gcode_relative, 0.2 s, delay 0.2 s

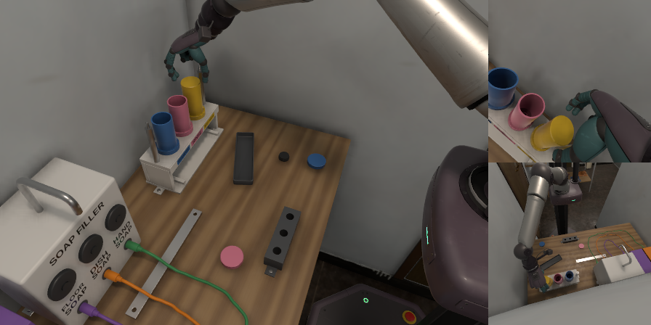R 754 -226 227, 0 0 -100, 98 18 0, 69, tips 15 2 124, 24 86 125, 6 86 125, -10 42 58, -22 40 53. Base. Camera 309 440 735, 27 -63 -73, -92 -39 0

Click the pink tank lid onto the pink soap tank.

G91 G1 X-32.4 Y23.9 Z-7.2 A0.0 B0.0 C-0.7 S76.6
